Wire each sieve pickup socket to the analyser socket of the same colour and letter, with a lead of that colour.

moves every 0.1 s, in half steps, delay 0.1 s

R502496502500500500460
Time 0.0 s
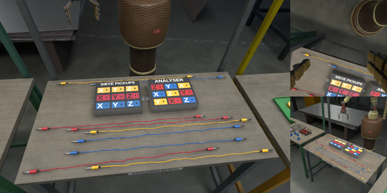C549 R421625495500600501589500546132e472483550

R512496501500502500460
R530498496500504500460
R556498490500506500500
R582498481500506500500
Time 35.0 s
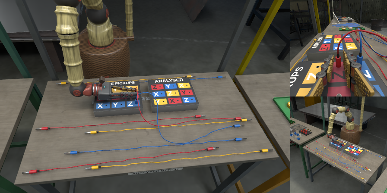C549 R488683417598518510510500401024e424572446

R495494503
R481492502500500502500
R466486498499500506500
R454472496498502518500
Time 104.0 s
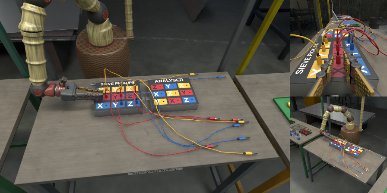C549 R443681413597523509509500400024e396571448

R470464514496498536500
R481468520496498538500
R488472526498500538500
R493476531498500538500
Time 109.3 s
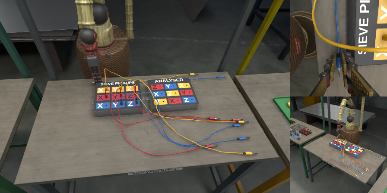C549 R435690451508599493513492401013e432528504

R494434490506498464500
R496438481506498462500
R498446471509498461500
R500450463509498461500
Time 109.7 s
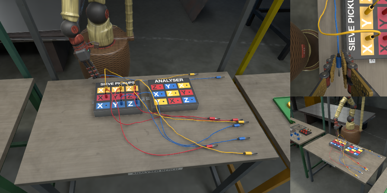C549 R435678448531595496512492401013e429528509

R499454459507498461500
R499458457507498461500
R502464455507498461500
R503468451506498462500
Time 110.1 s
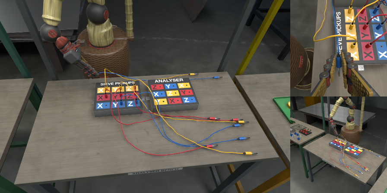C549 R435669439556583502512494401013e422530500

R503472448506500462500
R505478448507500461500
R505486448507500461500
R505492448507500461500
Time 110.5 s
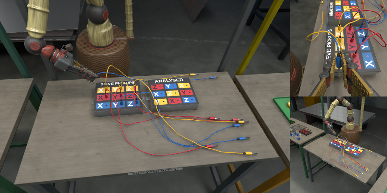C549 R436664427577564506511496401013e412537484

R506498446507500461500
R506506444507500461500
R506512444507502461500
R508516444507502461500
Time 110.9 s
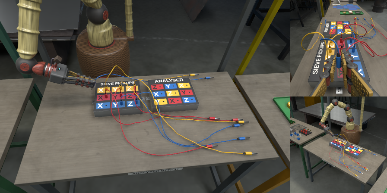C549 R437664415591540509511497401013e403550467

R514518446507502461500
R524522448506502462500
R540524460505502466500
R551524472504502472500
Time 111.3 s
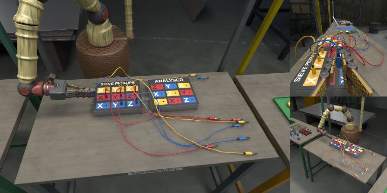C549 R440668403599513510510499401013e396569450

R552520489504502480500
R543516499
R525508506501500496500
R509502504
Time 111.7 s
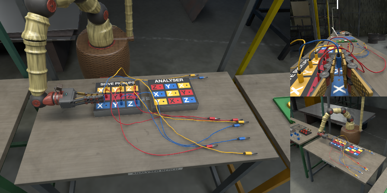C549 R449672400600501510510499400013e399580442

hold
hold
hold
hold
R505496503
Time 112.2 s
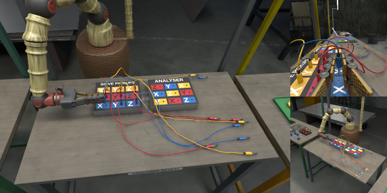C549 R449672400600500510510499400013e399581441

R505496503
R505498503
hold
hold
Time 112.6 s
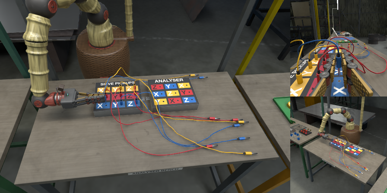C549 R450672400600500510510499400013e400581441

hold
R502504502
R503512503
R503516503
R503516503
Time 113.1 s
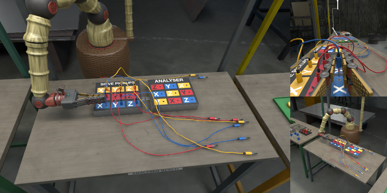C549 R450674400599500510510499401013e400582441

R502514502
R502512502
R502510502
hold
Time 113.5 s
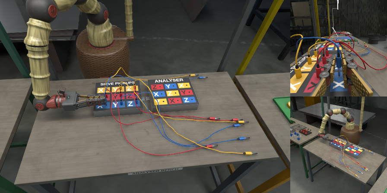C549 R450678400600500510510499400013e399585439

hold
hold
R503500503501500506500
R503504503499500512500
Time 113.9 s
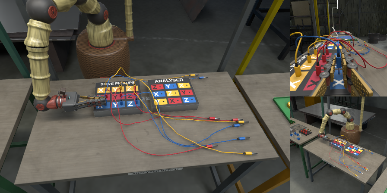C549 R450678400600500510510499400013e399585440

R503506503498500520500
R502508502499500524500
R502518502499500522500
R502528502500500518500
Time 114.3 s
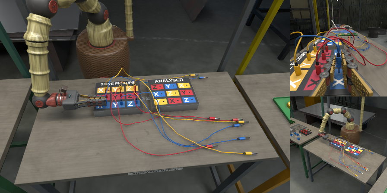C549 R451678400599511510510499401013e401580442

R502538502
R503534503500500510500
R503528503
hold
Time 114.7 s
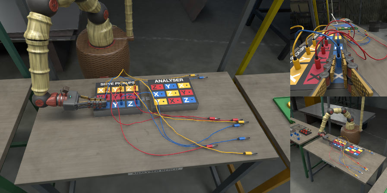C549 R450683400598517510510499401013e401580442

hold
hold
hold
hold
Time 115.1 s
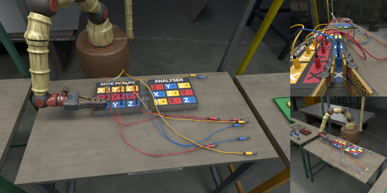C549 R450683400598517510510499401013e401581441

R503506503501502504500
R503500503502502500511
R503498503
R503498503500500502500
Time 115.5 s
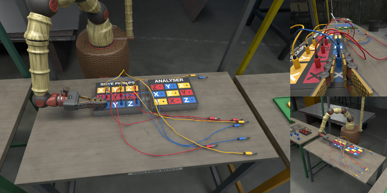C549 R450683400598516510510500400013e401581442

hold
hold
hold
R498494502
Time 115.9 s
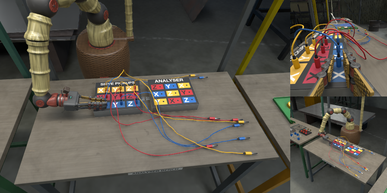C549 R451683400598517510510500400024e401580442

R484492500500498502500
R470488497499496504500
R462480496497488512500
R464472496496478518500
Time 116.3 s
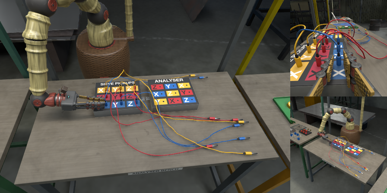C549 R447682400598518511511500401024e399579442

R470464495495474521500
R478464499495472523500
R487462503492472525500
R498460510490472525500
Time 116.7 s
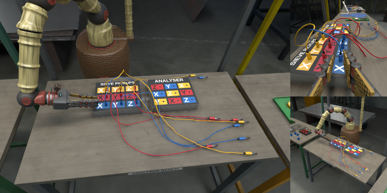C549 R440676399591533526528499404024e401573444

R509460516491472523500
R516460520489470520500
R524460522489470520500
R528458523487472520500
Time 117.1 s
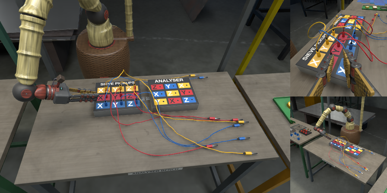C549 R441667402575551542550499413024e412560449

R529458525485472519500
R531460527485472519500
R532462530485472519500
R533464528484472517500
